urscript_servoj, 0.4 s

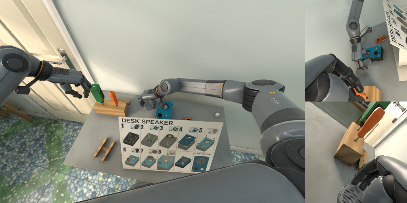R joints 51 48 -78 73 -79 27 139, 562 -73 79, 2 1 -100, 52 86 2, 52, tips 17 9 123, 26 77 125, 6 78 124, -13 41 58. L joints 25 61 -15 118 92 -79 -32, 507 202 314, -1 0 -100, -25 97 0, 5, tips 17 -36 124, 24 -58 125, 6 -58 124, -13 -40 67. Torso joints 769. Base. Head -11 54. Camera 122 -14 733, 57 -12 -81, -20 -98 0
servoj([0.8864, 0.8347, -1.3658, 1.2826, -1.3760, 0.4705, 2.4234]) # right
rq_move(116) # right
set_thumb([0.017, 0.009, 0.123]) # right
set_index([0.026, 0.077, 0.125]) # right
set_middle([0.006, 0.078, 0.124]) # right
set_ring([-0.013, 0.041, 0.058]) # right
servoj([0.4355, 1.0706, -0.2678, 2.0614, 1.6079, -1.3810, -0.5515]) # left
rq_move(242) # left
set_thumb([0.017, -0.036, 0.124]) # left
set_index([0.024, -0.058, 0.125]) # left
set_middle([0.006, -0.058, 0.124]) # left
set_ring([-0.013, -0.040, 0.067]) # left
set_torso([0.769])
set_base([0.000, 0.000, 0.0000])
set_head([-0.1996, 0.9481])

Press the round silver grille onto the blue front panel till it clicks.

servoj([0.7823, 0.9939, -1.2240, 1.3352, -1.1735, 0.6510, 2.0441]) # right
rq_move(156) # right
set_thumb([0.018, 0.018, 0.123]) # right
set_index([0.026, 0.074, 0.125]) # right
set_middle([0.006, 0.073, 0.123]) # right
servoj([0.4347, 1.0708, -0.2672, 2.0611, 1.6080, -1.3809, -0.5525]) # left
rq_move(241) # left
set_middle([0.006, -0.058, 0.125]) # left
set_ring([-0.014, -0.040, 0.067]) # left
set_base([0.000, 0.000, -0.0001])
set_head([-0.1984, 0.9469])
